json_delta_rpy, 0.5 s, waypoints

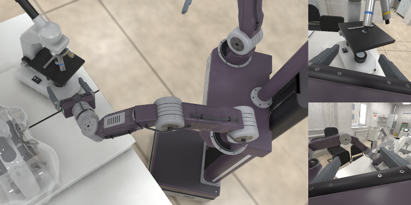R 388 -140 479, 14 98 -11, 95 -10 31, 110. L 688 115 189, 57 -71 -41, -80 -58 -10, 110. Camera 474 710 1392, -9 -45 -89, -97 -15 17

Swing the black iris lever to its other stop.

{"right": {"position": {"x": 0.7, "y": -0.9, "z": -0.3}}, "left": {"position": {"x": 40.0, "y": -49.6, "z": -29.2}, "rotation": {"roll": -0.1, "pitch": 0.2, "yaw": 0.6}}}
